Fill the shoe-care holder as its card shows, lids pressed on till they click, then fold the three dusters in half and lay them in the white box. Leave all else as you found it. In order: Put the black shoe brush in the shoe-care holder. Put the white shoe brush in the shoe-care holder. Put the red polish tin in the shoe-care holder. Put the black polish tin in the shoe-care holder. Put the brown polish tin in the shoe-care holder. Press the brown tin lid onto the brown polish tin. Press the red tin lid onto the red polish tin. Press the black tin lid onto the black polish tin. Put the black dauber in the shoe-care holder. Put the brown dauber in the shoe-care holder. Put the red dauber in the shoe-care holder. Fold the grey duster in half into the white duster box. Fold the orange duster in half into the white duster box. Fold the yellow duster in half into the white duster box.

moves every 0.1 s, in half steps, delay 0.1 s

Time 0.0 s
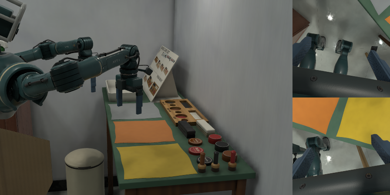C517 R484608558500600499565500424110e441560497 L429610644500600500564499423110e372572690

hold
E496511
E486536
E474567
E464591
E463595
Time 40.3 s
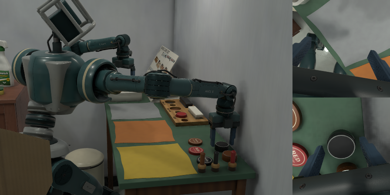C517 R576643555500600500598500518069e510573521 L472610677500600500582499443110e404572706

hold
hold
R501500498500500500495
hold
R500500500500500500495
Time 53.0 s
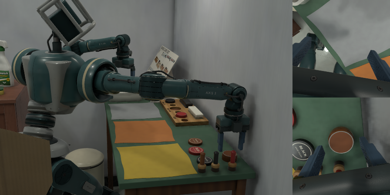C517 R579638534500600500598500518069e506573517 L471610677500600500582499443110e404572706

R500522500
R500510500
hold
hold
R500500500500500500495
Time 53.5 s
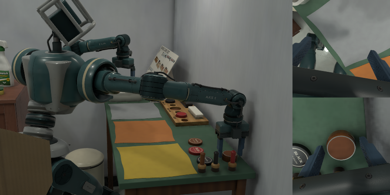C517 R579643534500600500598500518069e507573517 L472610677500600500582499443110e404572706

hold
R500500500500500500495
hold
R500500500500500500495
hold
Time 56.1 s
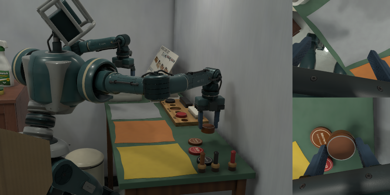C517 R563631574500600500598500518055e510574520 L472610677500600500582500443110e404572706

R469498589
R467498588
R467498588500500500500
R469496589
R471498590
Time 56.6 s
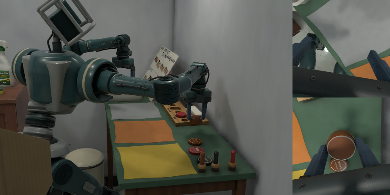C517 R553630599500600500598500517055e522582533 L471610677500600500582500443110e404572706

R475500591
R479500592
R481500591
R483502592
R482502594e523522587
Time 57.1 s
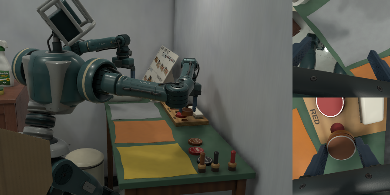C517 R548630621500600500598500517055e530589550 L472610677500600500582500443110e404572706

R482502594e518516590
R483502592e512512588
R481502591
R483504592
R484510590
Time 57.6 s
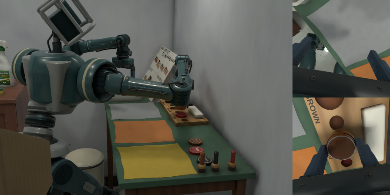C517 R543631646500600500598500517055e534594573 L472610677500600500582500443110e404572706

R484518584
R488522566
R492520544
R497510520
R500504506
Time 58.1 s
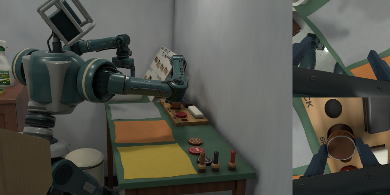C517 R539636665500600500598500517055e532596592 L472610677500600500582500443110e404572706

hold
hold
hold
R498504499
R498506499
R501508498
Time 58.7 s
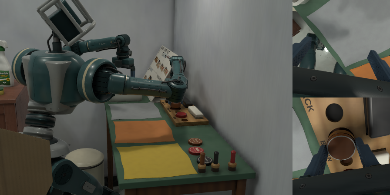C517 R539637666500600501598500517055e532597593 L472610677500600500582499443110e404572706

R501510498
R500510500
R500510500
R500510500
R500510500
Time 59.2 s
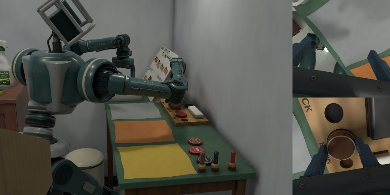C517 R539639665500600500598500517055e531598592 L471610677500600500582499443110e404572706

R500508500
R500508500
R500508500
R500510500
R500510500
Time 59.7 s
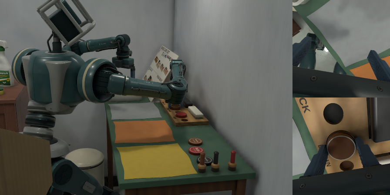C517 R539642665500600500598500517055e531599592 L472610677500600500582499443110e404572706

R500510500
R500510500
R500500500
hold
hold
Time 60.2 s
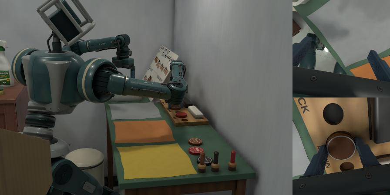C517 R539642665500600500598500517055e531599592 L472610677500600500582499443110e404572706

hold
hold
hold
R500500500498500499511
hold
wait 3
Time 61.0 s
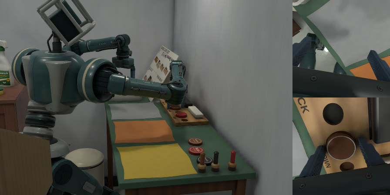C517 R539642665500600500598500517066e531599592 L472610677500600500582499443110e404572706

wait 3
R500480500
R500458496
R501448481
R506454462500500500503
R511472436
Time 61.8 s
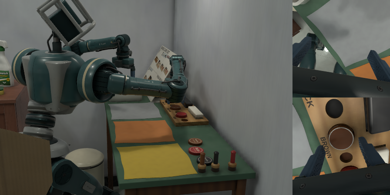C517 R539633662500600500598500517066e532596589 L471610677500600500582499443110e404572706

R513488418
R515498407
R515500407
R515500407
R514498409
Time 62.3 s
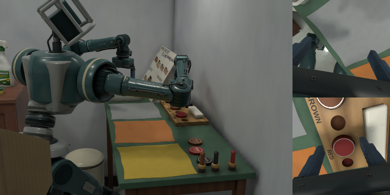C517 R543631641501600500598499517069e534595571 L472610677500600500582499443110e404572706

R515498407
R515498407
R515498407
R514498409
R512500409
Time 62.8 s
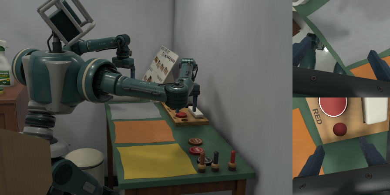C517 R547631616501600500598499518069e529589547 L472610677500600500582499443110e404572706

R511502408
R509506407501500503500
R507506407
R507506407e444462439
R506508408
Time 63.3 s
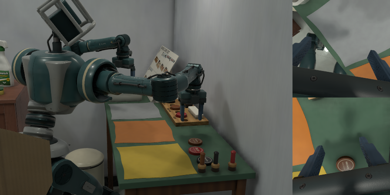C517 R550632592500600500598500518069e516577527 L472610677500600500582499443110e404572706

R507516411
R505524417
R505526434
R505522457
R503514480
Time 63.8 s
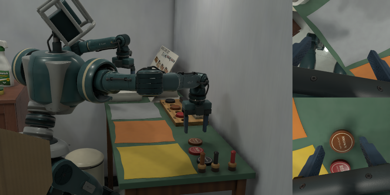C517 R551636571500600500598500518069e503569515 L471610677500600500582499443110e404572706

R500504494
hold
hold
R500510500
R500522500
R499532502
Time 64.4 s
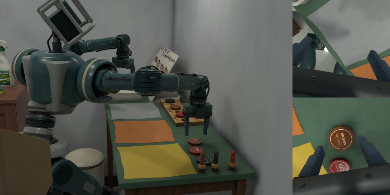C517 R552638569500600500598500518069e502568515 L471610677500600500582499443110e404572706

R499536502
R500530500
R500522500
R500512500
R500504500
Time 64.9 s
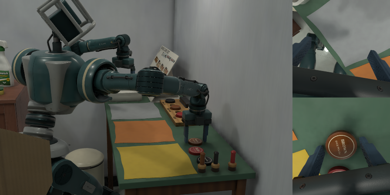C517 R551646570499600500598500518069e504569516 L472610677500600500582499443110e404572706

hold
R500500500501500498460
R500500500501500498460
R500500500500500500460
R500498500500500500460
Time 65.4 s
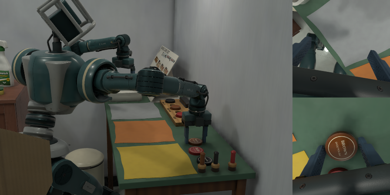C517 R551647570500600500598500518060e504569516 L471610677500600500582499443110e404572706

R500500500500500500490
R500500500500500500490
R500500500500500500490
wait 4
R502480501
R500460504
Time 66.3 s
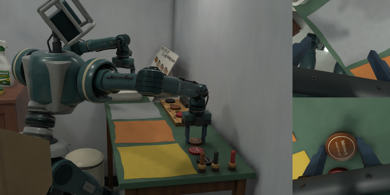C517 R551646570500600500598500518058e504569516 L472610677500600500582499443110e404572706

R500446517
R498448535e514516507
R497464561e533524521
R496482580
R493492589
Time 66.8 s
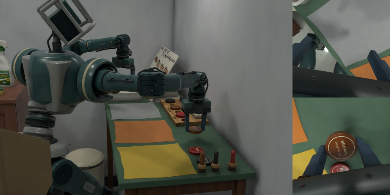C517 R551635577501600501598499518058e506571517 L471610677500600500582499443110e404571706

R494494592
R493496593
R493496593
R491496593500500500500
R489498592
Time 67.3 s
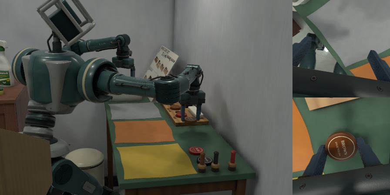C517 R549633601500600500598500518058e521581532 L472610677500600500582500443110e404571706

R487498593
R485498593500500500500
R485500593
R485502593
R485502593
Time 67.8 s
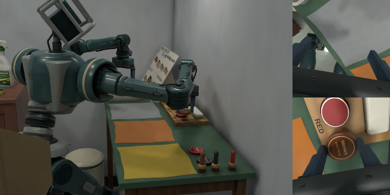C517 R546633626500600500598500517058e531591553 L472610677500600500582500443110e404571706

R486500591
R486500591e508508588
R486500591
R484504590
R485510586
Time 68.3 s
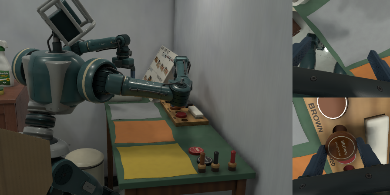C517 R541634652499600500598501517058e533596582 L471610677500600500582500443110e404572706

R490514569
R493514547501500498500
R496510522
hold
hold
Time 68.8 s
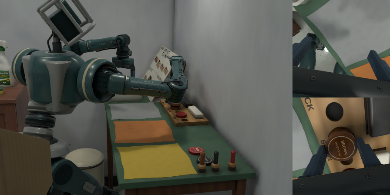C517 R539636666500600500599500517058e531597593 L472610677500600500582499443110e404572706

hold
R500502500
R500506500
R500508500
R500508500
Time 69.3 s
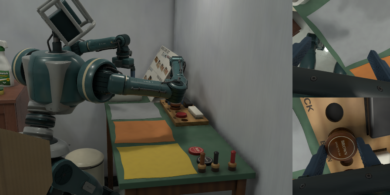C517 R539637665500600500599500517058e531598593 L471610677500600500582499443110e404572706

R500506500
R502506501
R502506501
R500504500
R500504500
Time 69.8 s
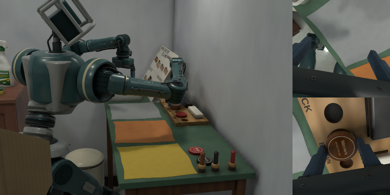C517 R539639666500600500599500517058e531598592 L472610677500600500582499443110e404572706

R500504500
R500506500
hold
R500504500
R500504500
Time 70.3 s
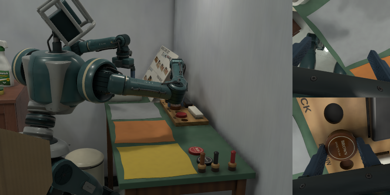C517 R539640666500600500598500517058e531599592 L471610677500600500582499443110e404572706

R500506500
R500506500
R500506500
hold
R501506498
R501508498
R501510498
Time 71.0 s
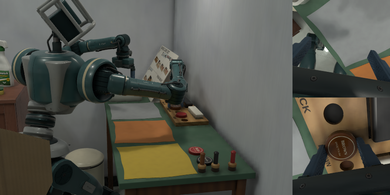C517 R539641666500600501598500517058e531599592 L471610677501600500582499443110e404572706

R500512500
R500514500
R501516498
R501518498
R500518500
R500520500
R500522500
R500524500
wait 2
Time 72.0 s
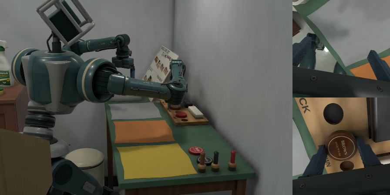C517 R539641666500600501599500517058e531600592 L471610676501600500582499443110e404572706

R500518500
R500514500
R500504500
R500496500
R500492500
R500488500
hold
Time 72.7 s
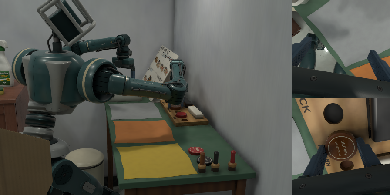C517 R539641666500600500598500517058e531599592 L472610677500600500582499443110e404572706

hold
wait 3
R500502500
R500506500
R500508500
R500508500
